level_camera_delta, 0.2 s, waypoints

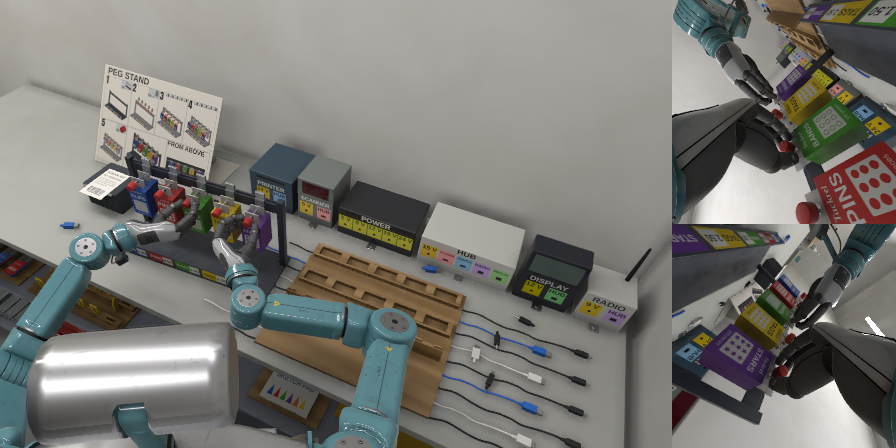R -167 753 759, 35 -5 94, -93 -10 34, 20, tips 14 29 124, 21 64 125, 4 64 126. L -316 754 817, 36 -7 93, -93 10 37, 19, tips 14 -30 124, 21 -65 125, 3 -65 126. Base. Camera 948, 3 70 72, 100 -5 0

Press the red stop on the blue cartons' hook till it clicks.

R499500498498499501503t501499500i500502500m500502500 L500500498499499500503t501502500i500500500m500498500 B500500500
